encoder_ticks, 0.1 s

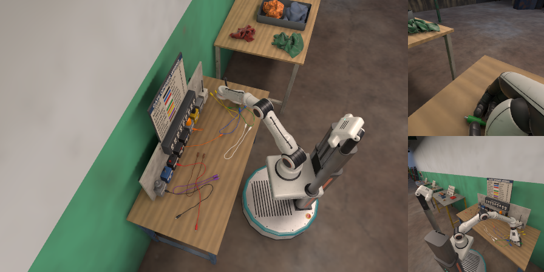R joints 54 51 72 -67 78 143, 333 -680 0, 8 -51 -86, -99 8 -14, 0, tips 24 50 155, 26 81 157, 9 61 105, -14 57 93, -30 55 84. Torso joints 466. Base. Camera 560 721 1819, 2 -50 -87, -100 5 -5
2667,2632,2868,1291,2931,3671,0,24,50,155,26,81,157,9,61,105,-14,57,93,-30,55,84,466,0,0,2048

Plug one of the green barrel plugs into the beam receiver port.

2667,2634,2869,1294,2928,3673,0,25,51,153,26,80,156,9,62,105,-14,56,93,-30,55,84,466,0,0,2048
